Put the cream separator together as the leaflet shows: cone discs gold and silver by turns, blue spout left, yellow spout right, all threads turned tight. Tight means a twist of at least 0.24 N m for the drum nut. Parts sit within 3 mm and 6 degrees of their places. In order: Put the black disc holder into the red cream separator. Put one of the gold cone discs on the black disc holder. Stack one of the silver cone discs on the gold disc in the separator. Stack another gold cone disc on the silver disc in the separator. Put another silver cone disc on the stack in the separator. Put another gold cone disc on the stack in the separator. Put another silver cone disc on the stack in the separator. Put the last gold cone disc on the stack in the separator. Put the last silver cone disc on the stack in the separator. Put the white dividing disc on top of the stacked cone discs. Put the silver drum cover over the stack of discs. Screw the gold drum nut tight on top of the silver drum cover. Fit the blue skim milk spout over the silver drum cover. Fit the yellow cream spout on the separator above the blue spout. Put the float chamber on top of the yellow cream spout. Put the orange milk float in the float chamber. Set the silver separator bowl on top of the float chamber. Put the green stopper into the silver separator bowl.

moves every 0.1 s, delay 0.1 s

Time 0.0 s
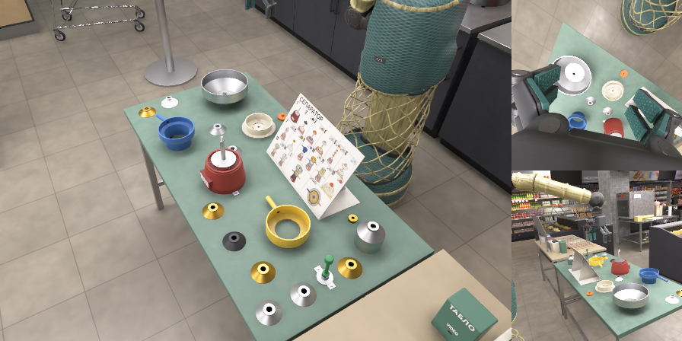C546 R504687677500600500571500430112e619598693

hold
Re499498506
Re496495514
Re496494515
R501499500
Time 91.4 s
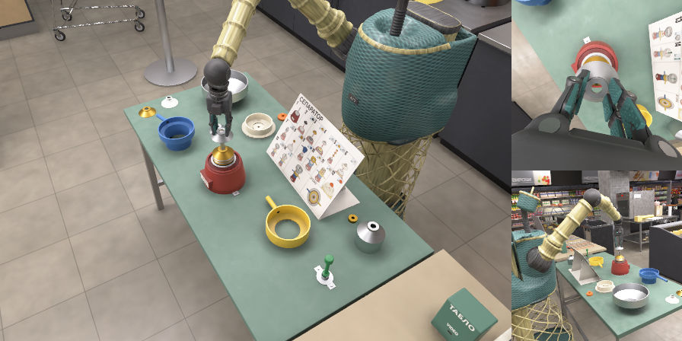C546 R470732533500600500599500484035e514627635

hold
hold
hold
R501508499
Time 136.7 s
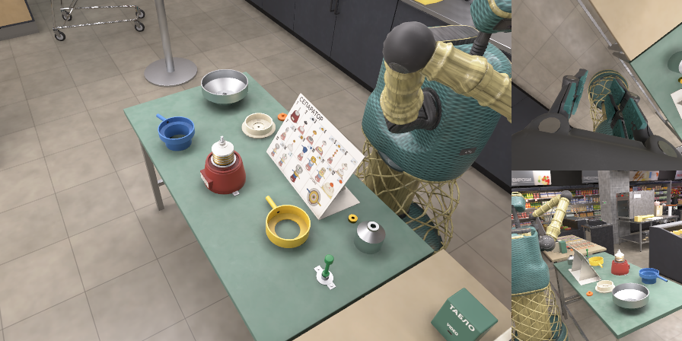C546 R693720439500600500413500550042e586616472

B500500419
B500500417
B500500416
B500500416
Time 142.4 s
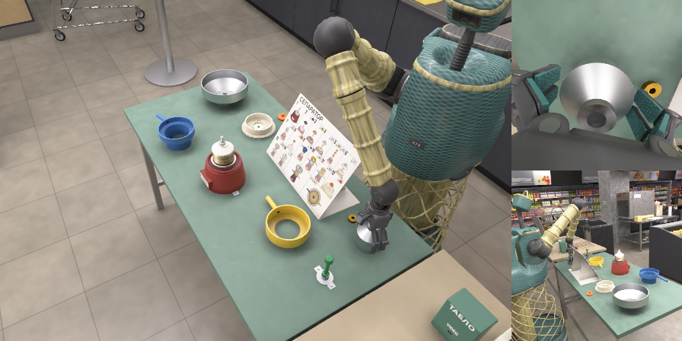C546 R602788456500600500482500598112e558636517

hold
R500500500
hold
hold
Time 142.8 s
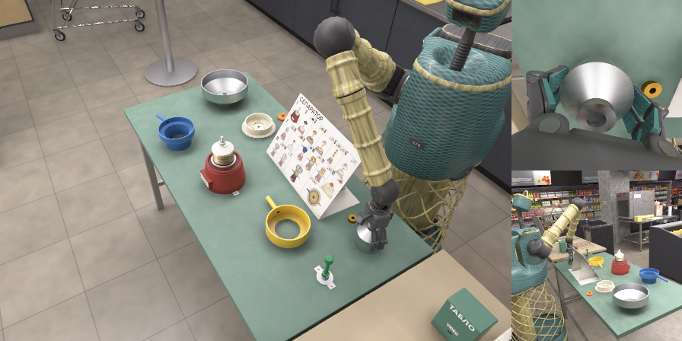C546 R602787456500600500482500598095e558636517

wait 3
R500494500
R500484500
R498471501
R496458503
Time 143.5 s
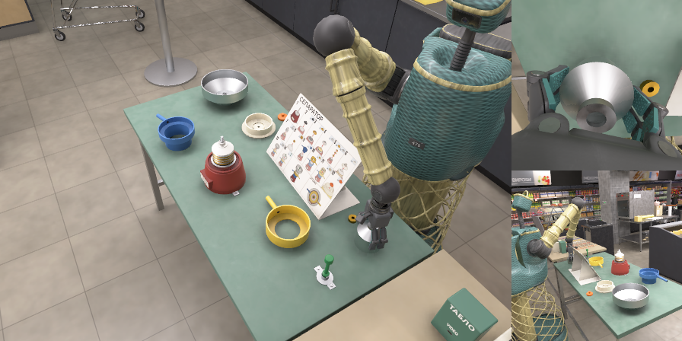C546 R602783456500600500482500598095e557633522

R492450505e488482539
R487449509e485484544
R482452512e484486546
R477455515e484489549
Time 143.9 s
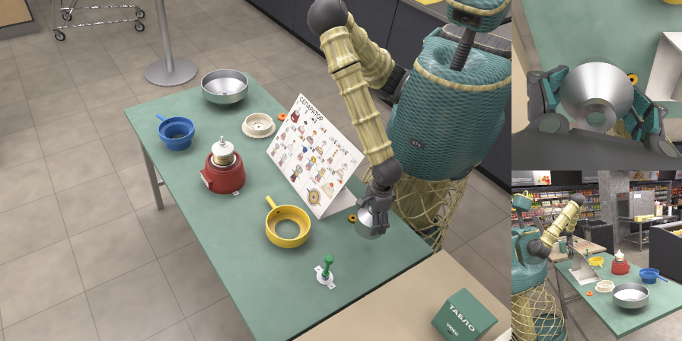C546 R597763459500600499482501598095e551625540

R472458518e483492550
R467462520e483495551
R463466522e484498551
R462470524e484502551
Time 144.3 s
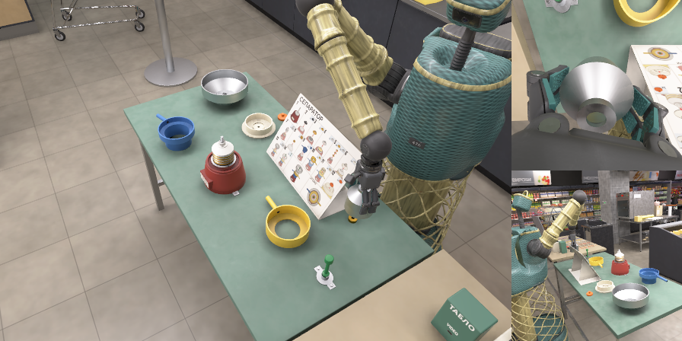C546 R585745467501600499481501598095e543623563

R460473525e485504550
R458477525e486506548
R457480526e487509547
R456482527e488511546
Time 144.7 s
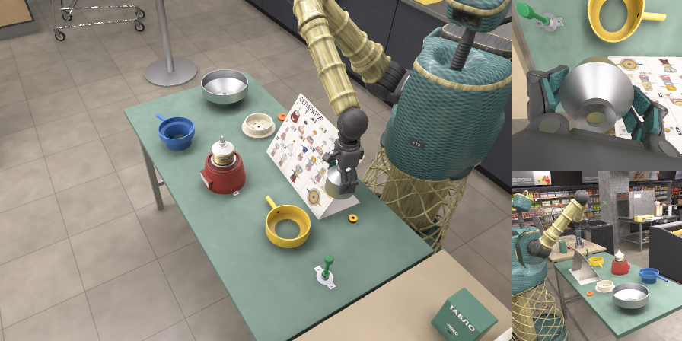C546 R567734477501600499482501598095e536626585

R455485528e489512545
R455487528e490514543
R455488528e491516541
R455490528e492517539
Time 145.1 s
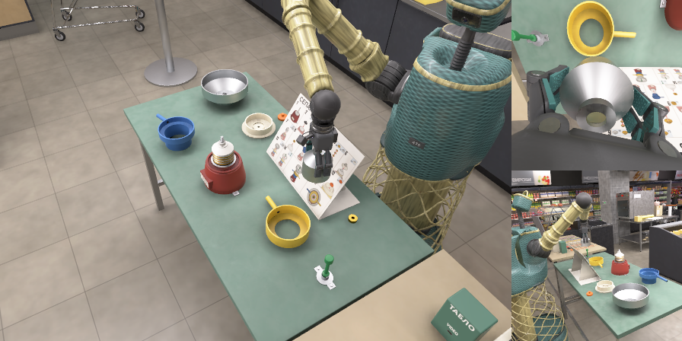C546 R548728489501600499481501598095e531633604

R455491528e493518537
R454493528e494518535
R453492528e495519533
R455492529e495519531
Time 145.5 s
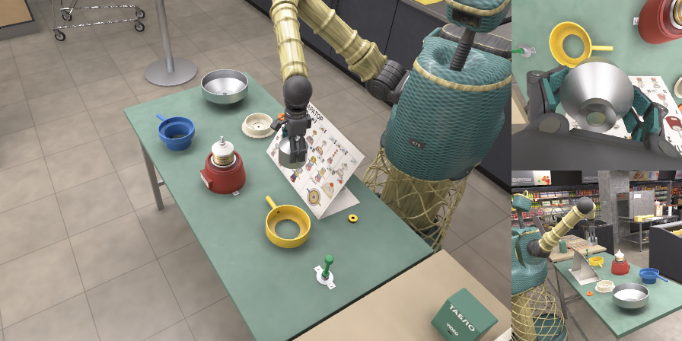C546 R528725501501600499481501598095e527641620

R455492529501500502500e496519529
R454493528
R454493528
R454493528e493527524
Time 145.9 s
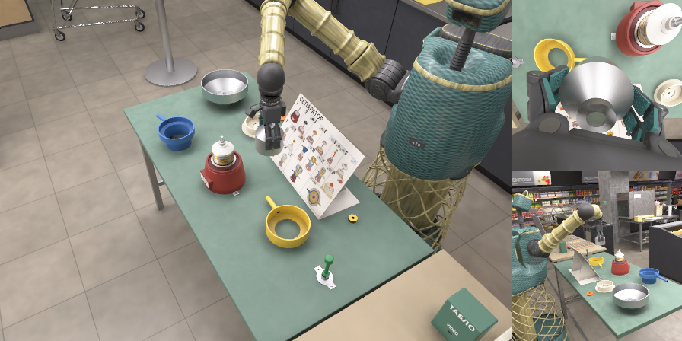C546 R508721513500600499481501598095e526650632

R455492528e485544524
R454493529e485545521
R453494529e493530518
R454494528e498517512
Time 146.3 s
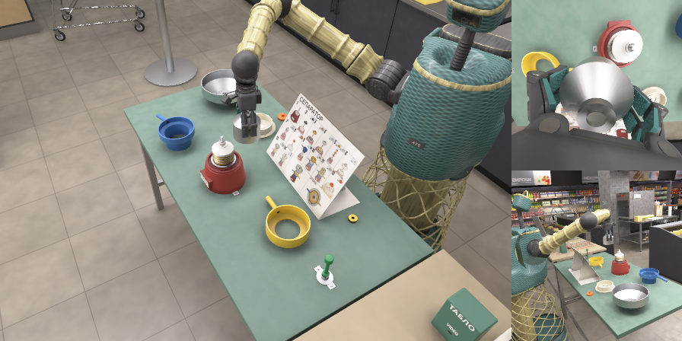C546 R489719525500600499481501598095e521666642

R458500526e499514510
R463511523e497516508
R472517517
R485516509
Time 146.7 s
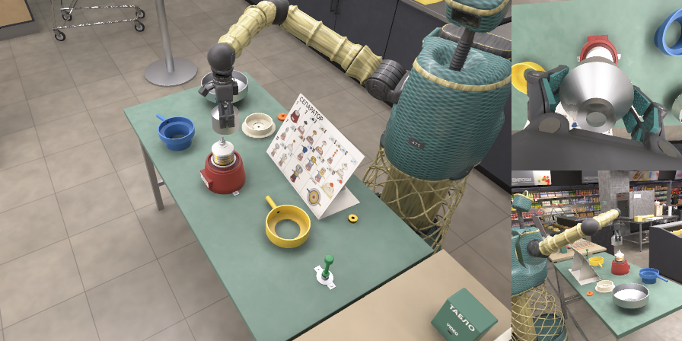C546 R471721535500600500481500598095e520673645

R495511503
R501506500
R502503499
R502502499
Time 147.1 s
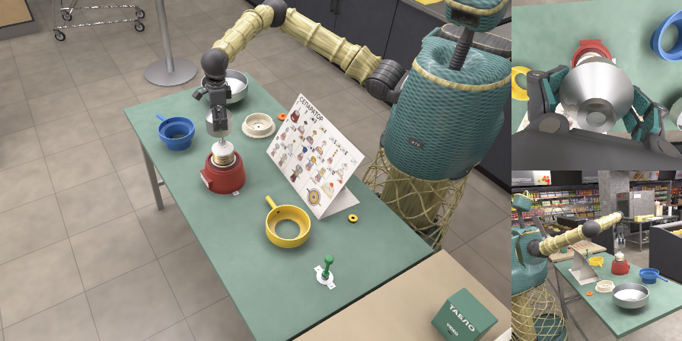C546 R468726537500600500481500598095e519674646

hold
R501500500
R500500499
hold
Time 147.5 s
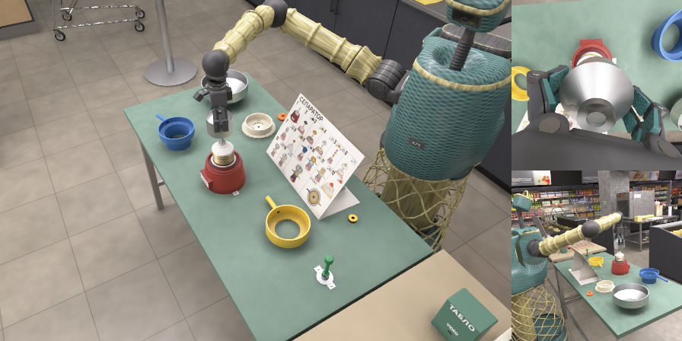C546 R469726537500600500481500598095e519674646

R500500501
hold
hold
hold
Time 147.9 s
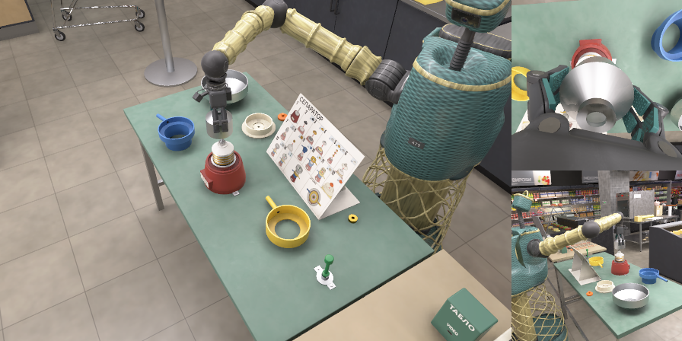C546 R469727537500600500481500598095e519675646

hold
hold
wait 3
R501498499
hold
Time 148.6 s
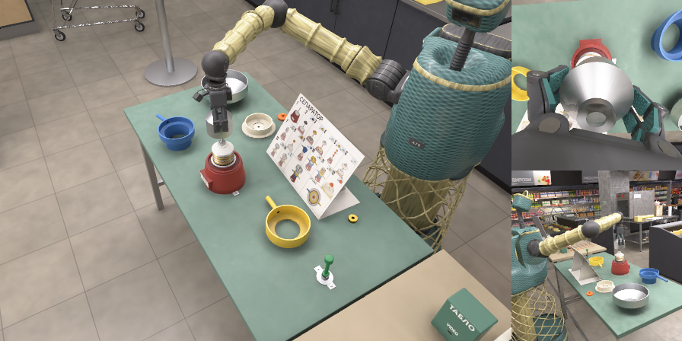C546 R469727537500600500481500598095e519674646

hold
hold
R503504495
R505510490
R505512490
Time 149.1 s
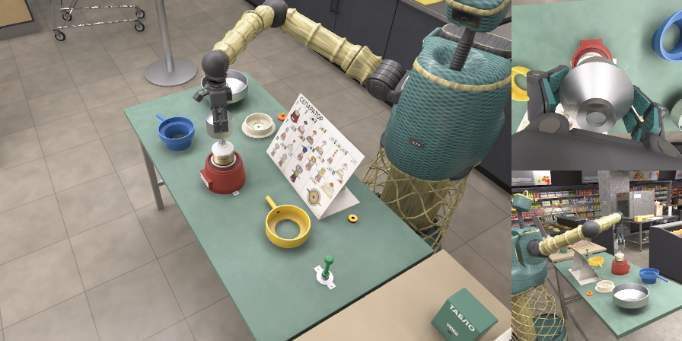C546 R469728536500600500481500598095e519674644

R504512492
R503511496
R502512498
R501516499
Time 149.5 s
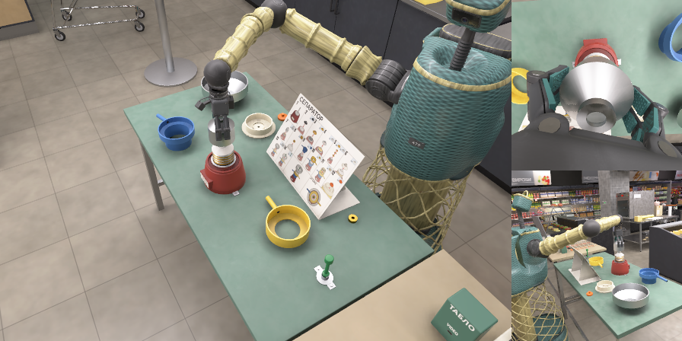C546 R470734533500600500481500598095e518674643

R501520499
R501525499e496511500
R501529500
R501531500
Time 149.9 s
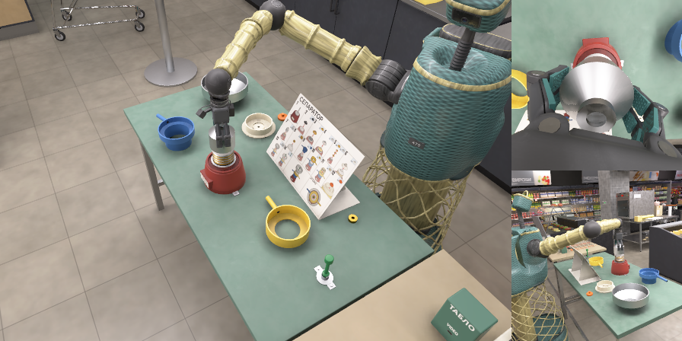C546 R471744532500600500481500598095e516678643

R501530500
R501525500
R501520500
R501511500
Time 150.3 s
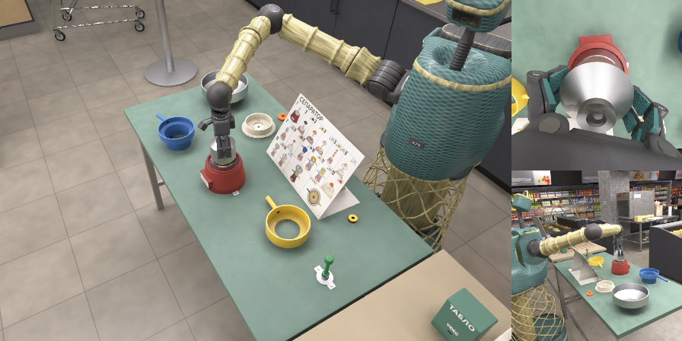C546 R470756533500600500481500598095e515681643

R501505500
hold
hold
R501500499500500500517
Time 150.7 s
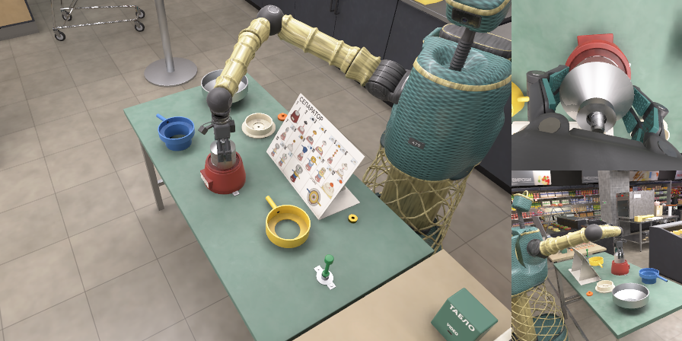C546 R471759533500600500481500598095e515681643

hold
hold
hold
R501494500
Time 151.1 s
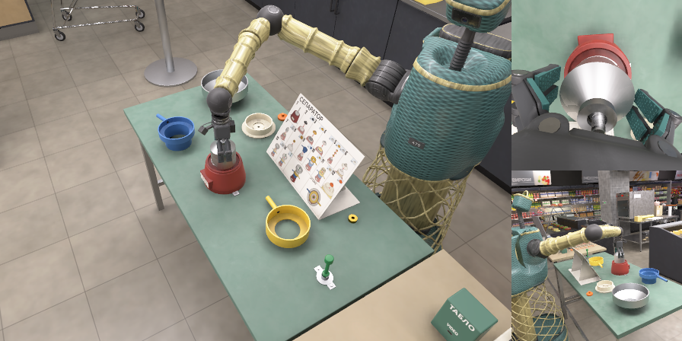C546 R471759532500600500481500598112e515681642

R501484500
R501471499e503495503
R502458498e504491502
R505451497e504486498
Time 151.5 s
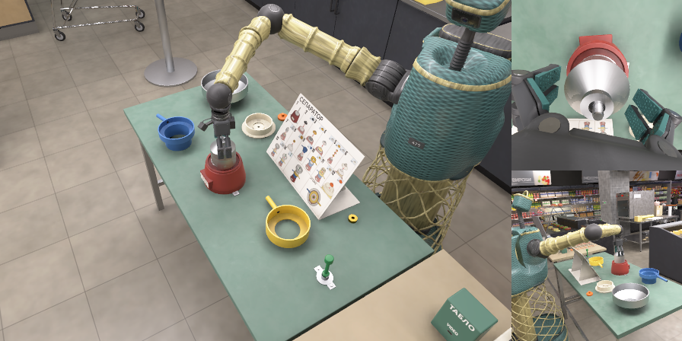C546 R471750532500600500481500598112e516679643

R509448494500499500500e505481496
R514449491e506479495
R518450489501498500500e506476492
R522453486501497500500e505476490
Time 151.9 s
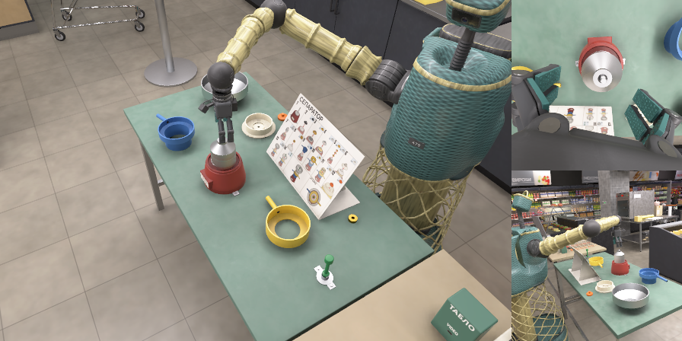C546 R475729530499600499480501598112e519670642

R527457482e505476489
R532462479500498499500
R536467477500497499500
R539472475
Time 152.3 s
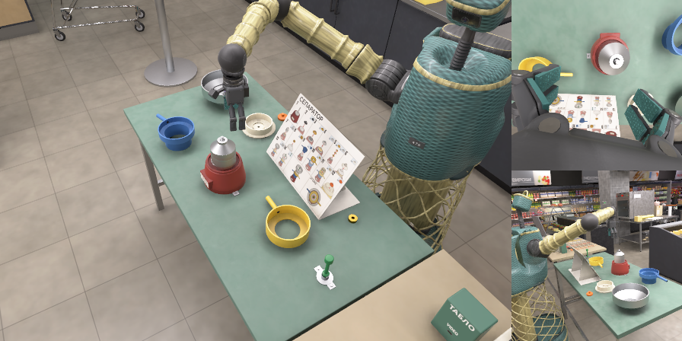C546 R487711522500600500477500597112e522659637

R541477473500498500500
R543480472500497500500e506478481
R544482473500497499500
R544484474500498499466
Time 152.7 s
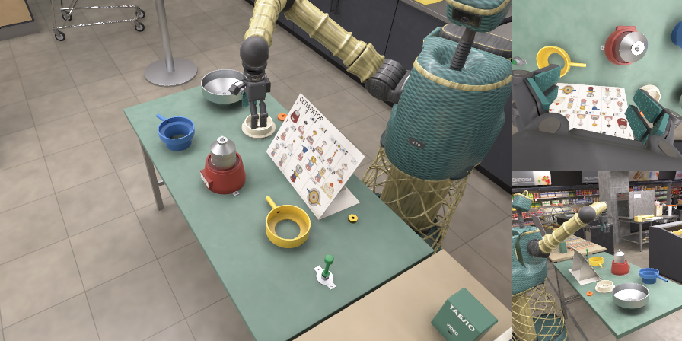C546 R505701511499600500473500596112e525649629

R545484475500498499500
R546483475499497499500
R547483476499497499500e509480481
R546483478e509480480
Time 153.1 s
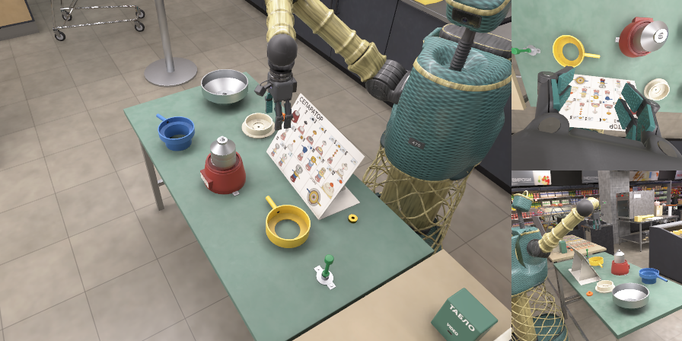C546 R525694501499600500469500595078e530638620

R547484479500498499500e511479480
R548483480500497499500e513479480
R548483481e514480481
R548483482499498500500e513482481
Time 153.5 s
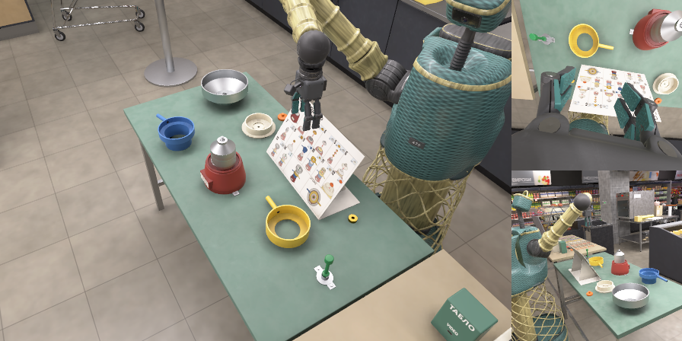C546 R545687492500600500466499594078e536629611

R549484484499497500500e504491479
R550488485500497499500e503493478
R549496485500498499500e509488477
R547509486500498499500
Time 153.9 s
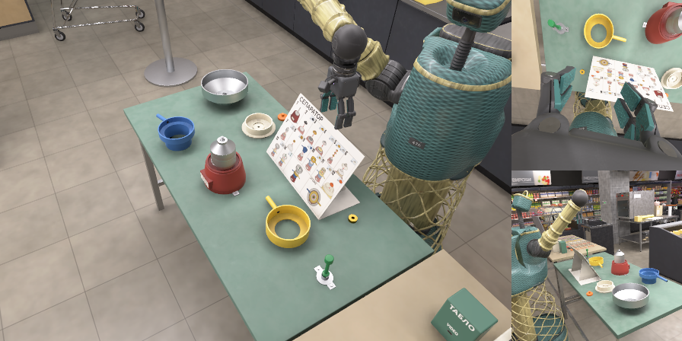C546 R566681486499600500463499593078e539623601

R543524487500497499500
R535537489
R527545491499498499500
R521548494499497499500
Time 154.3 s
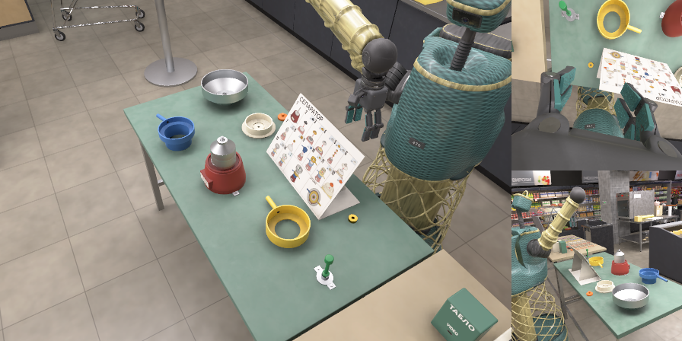C546 R583693481499600501460499592078e542620591

R517550495e492507479
R513552496499498499500
R510553496499497499500
R509553497
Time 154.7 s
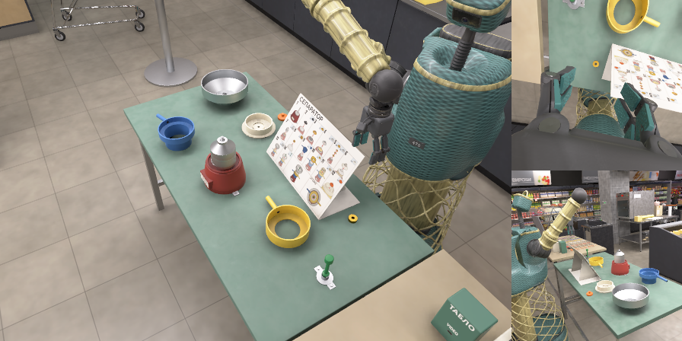C546 R590714479500600500456500590078e540622581

R509553498500498500500
R507553498500497500500
R505553498e500506470
R504553499499498499500e500507469
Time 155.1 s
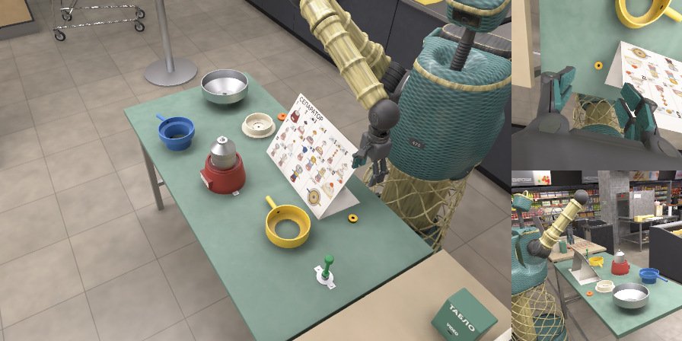C546 R594737478500600501453499588078e540625568

R504553499499497500500e498510467
R503553499
R502554500500498500500
R501552500
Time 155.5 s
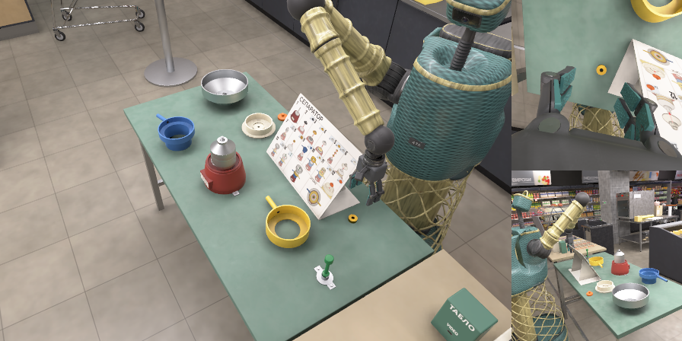C546 R595761478500600501450499587078e540630553

R501551500499499500500e499518464
R501542500
R500529500
R500517500
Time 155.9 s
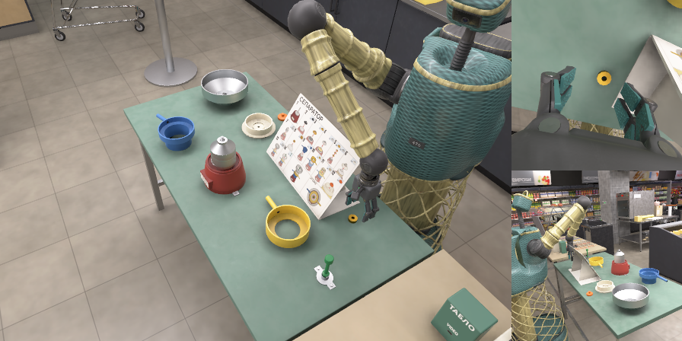C546 R595780478500600500449500586078e540636539

R501508500
R500503500
R500501499
R500500500
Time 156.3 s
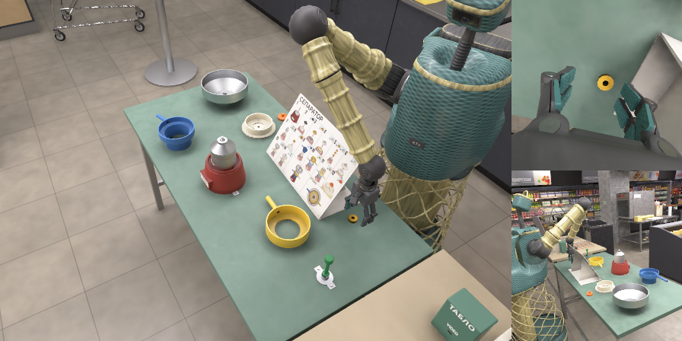C546 R595784478500600500449500586078e541637537

hold
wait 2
R500500500
R499501500
hold
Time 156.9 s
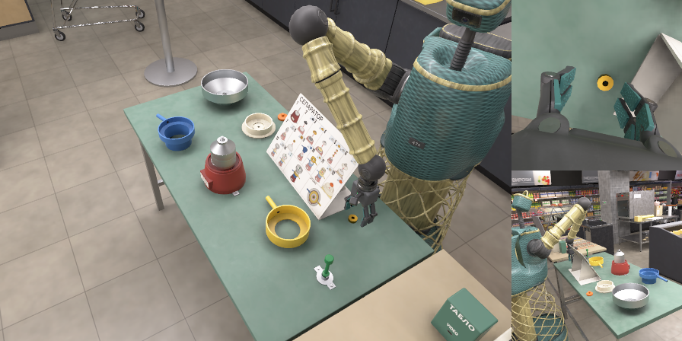C546 R595784478500600500449500586078e541637537

R500500500
hold
hold
R500509501
R499518501
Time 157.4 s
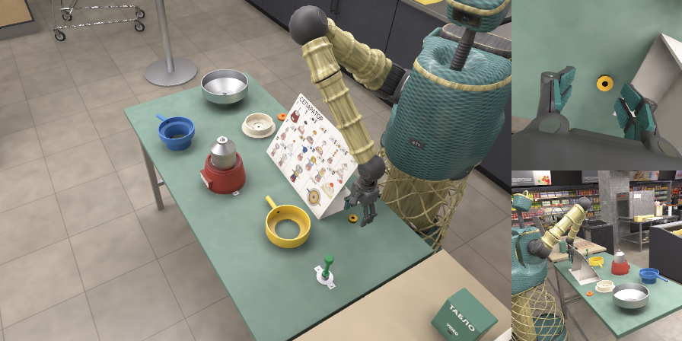C546 R595784478500600500449500586078e541638536

R500521500e498512486
R500518500e498512488
R500512501e500507492
R501506500e501503495
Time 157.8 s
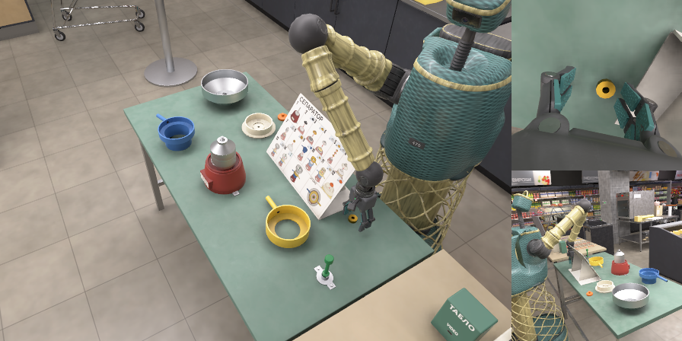C546 R595793478500600500449500586078e541642531

Re500501498
R500500500
hold
R500500500500500500460
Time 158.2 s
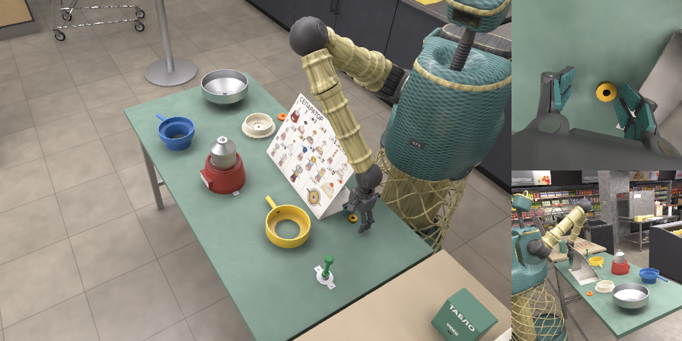C546 R595794478500600500449500586078e541642531

R500500500500500500460
R500500500500500500460
R501499500500500500462
hold
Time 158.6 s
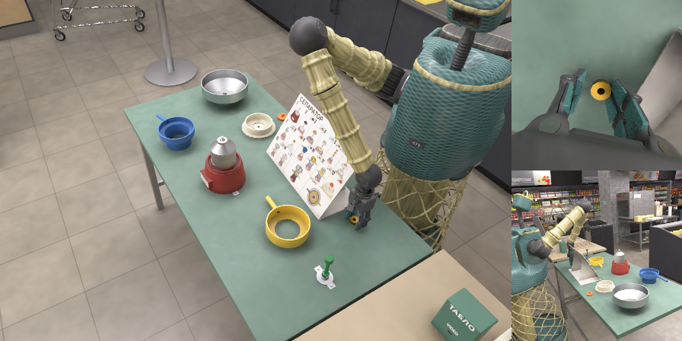C546 R595794478500600500449500586032e541642531

R500500500
hold
hold
R500498500
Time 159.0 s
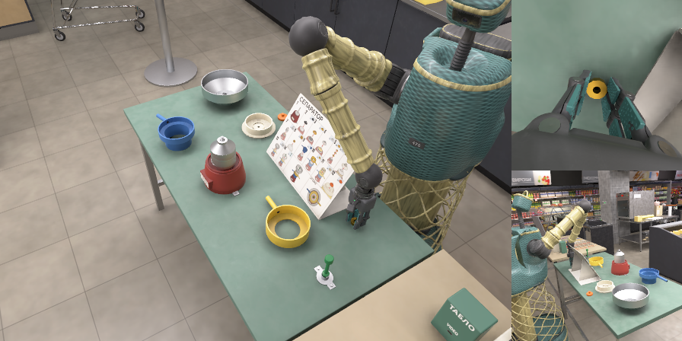C546 R595794478500600500449500586031e540642531

R501489500
R501478500
R500465500
R500455500e497481535
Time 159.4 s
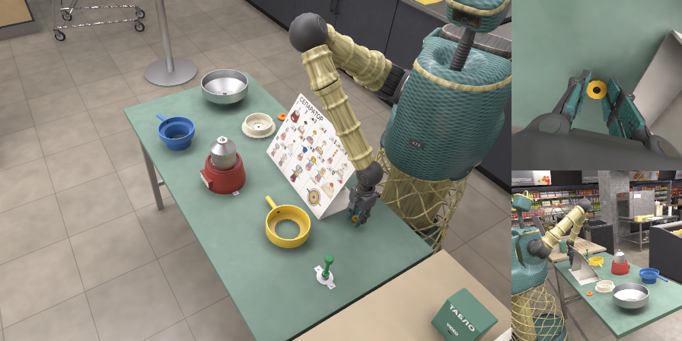C546 R595787478500600500449500586031e541637537

R500449500e496482539
R500448500e497483539
R499447499e498484538
R498447500e499486537
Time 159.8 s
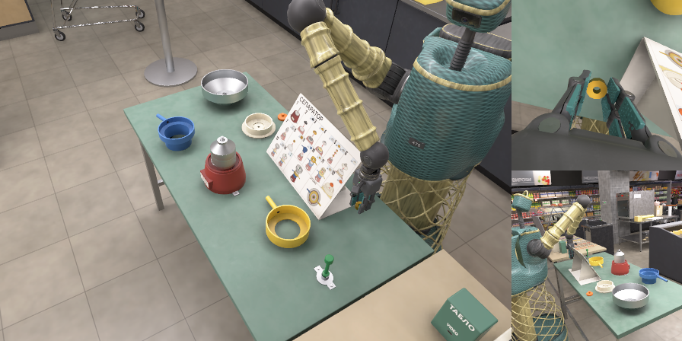C546 R595765478500600500449500586031e539629554

R497447501e500488538
R495447502e500490537
R492447503
R489448504
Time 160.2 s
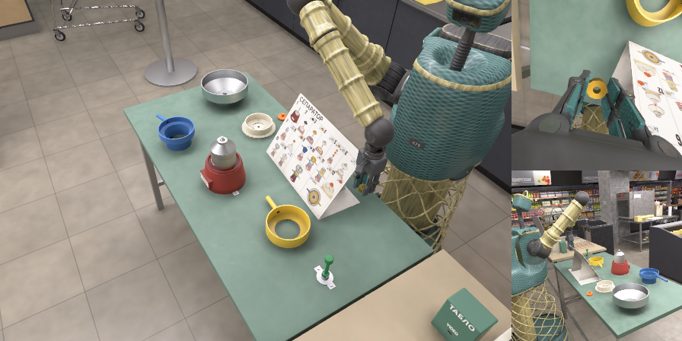C546 R593743479500600499449500586031e539624571

R486450506
R482451508
R476454510e495503537
R472458512e493507537
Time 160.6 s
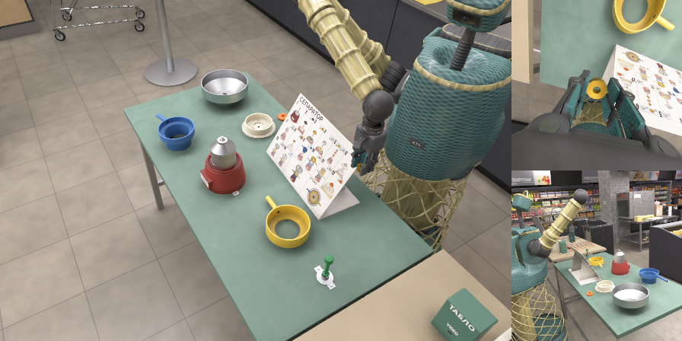C546 R586721482500600499449501586031e538623587

R466464515
R461469517
R456477519
R453485521
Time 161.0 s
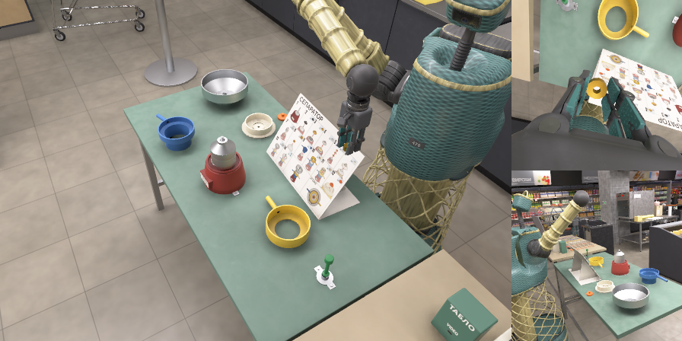C546 R571706489501600499449501586031e534629604

R452494522
R451499521e486524530
R451504521e485527528
R451508521
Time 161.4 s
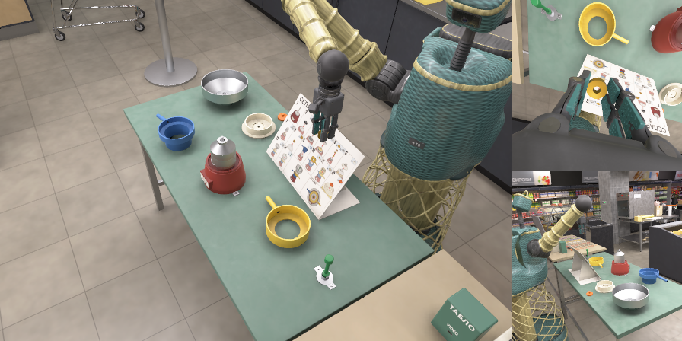C546 R551704498501600499449501586031e528639618

R452512522
R453514522
R454516521
R453517521e490528520
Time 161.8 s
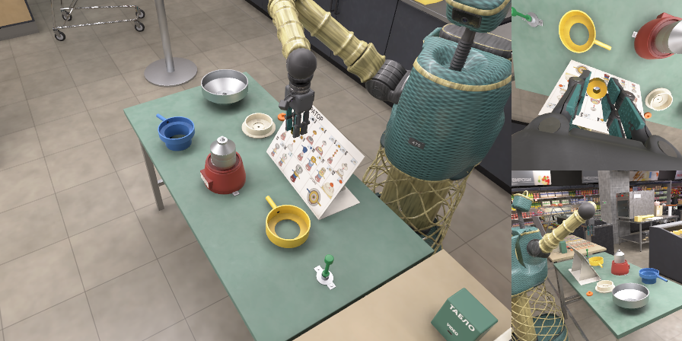C546 R530709507501600499449501586031e524650628

R453518521e491528519
R453518521e493526518
R454517521e494525516
R454517521
